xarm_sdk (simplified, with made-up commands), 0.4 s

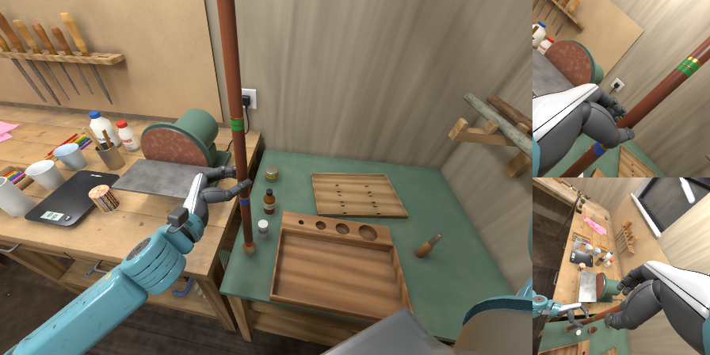R 375 -72 710, 1 1 -100, 93 36 1, 50, tips 15 15 124, 21 79 125, 4 79 126. L 449 -106 319, 14 -99 -8, -99 -14 0, 16, tips 15 -27 124, 22 -58 125, 4 -59 125. Base. Head -22 44. Camera 122 -31 638, 67 -27 -69, -38 -93 0
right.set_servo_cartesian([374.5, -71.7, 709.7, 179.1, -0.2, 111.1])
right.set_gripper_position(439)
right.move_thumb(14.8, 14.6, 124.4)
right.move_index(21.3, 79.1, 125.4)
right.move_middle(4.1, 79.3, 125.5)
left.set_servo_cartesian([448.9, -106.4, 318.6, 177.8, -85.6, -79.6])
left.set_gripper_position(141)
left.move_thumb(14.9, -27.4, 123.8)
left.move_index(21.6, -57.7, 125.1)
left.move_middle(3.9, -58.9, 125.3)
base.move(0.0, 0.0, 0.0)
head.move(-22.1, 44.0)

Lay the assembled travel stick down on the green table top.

right.set_servo_cartesian([302.5, -34.5, 708.5, 179.2, -0.4, 111.1])
right.move_thumb(14.9, 14.3, 124.4)
right.move_index(21.2, 78.7, 125.3)
right.move_middle(4.2, 78.6, 125.5)
left.set_servo_cartesian([448.4, -106.0, 345.2, 178.5, -85.7, -80.3])
left.set_gripper_position(12)
left.move_thumb(19.8, -65.7, 106.2)
left.move_index(18.9, -32.4, 112.4)
left.move_middle(4.7, -44.0, 118.2)
base.move(0.0, 0.2, 0.0)
